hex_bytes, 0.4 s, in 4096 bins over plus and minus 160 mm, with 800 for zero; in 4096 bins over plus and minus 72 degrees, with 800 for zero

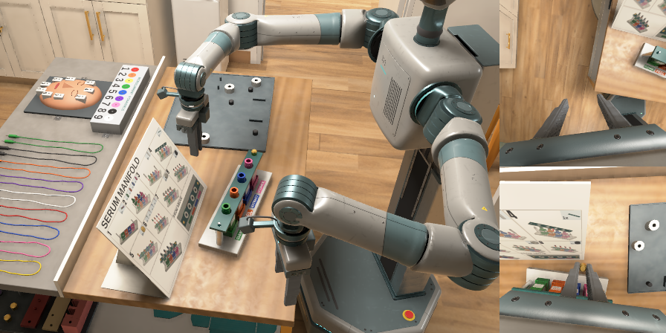R -146 1012 1134, 0 100 1, 32 -1 95, 17. L 89 905 594, 0 100 0, -19 0 98, 71. Base. Camera 1181, 1 69 72, 100 -2 0

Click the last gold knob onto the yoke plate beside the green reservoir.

53E44D7C6806802800FFF80080080080080080072C800800800
